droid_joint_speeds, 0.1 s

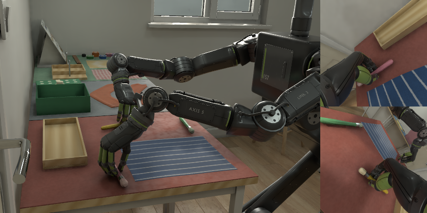R joints 68 19 -41 46 83 -95 -93, 599 -152 18, 16 4 -99, -32 95 -1, 8, tips 15 34 125, 21 57 126, 4 57 125, -12 52 122, -28 53 110. L joints 66 15 -44 52 32 -68 25, 710 186 15, 0 0 -100, -100 -3 0, 9, tips 15 -33 125, 21 -58 126, 4 -57 125, -13 -55 122, -27 -54 110. Torso joints 305. Base. Camera 874 1030 476, -31 -90 -31, -95 31 4

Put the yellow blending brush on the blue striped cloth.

[0.20, 0.03, 0.08, 0.21, 0.03, -0.20, 0.37, 1.00, 0.000, 0.000, 0.000, 0.000, 0.000, 0.000, 0.000, 0.000, 0.000, 0.000, 0.000, 0.000, 0.000, 0.000, 0.000, 0.23, 0.02, 0.07, 0.11, 0.06, -0.33, -0.04, 1.00, 0.000, 0.000, 0.000, 0.000, 0.000, 0.000, 0.000, 0.000, 0.000, 0.000, 0.000, 0.000, 0.000, 0.000, 0.000, 0.001, 0.000, 0.000, 0.00]
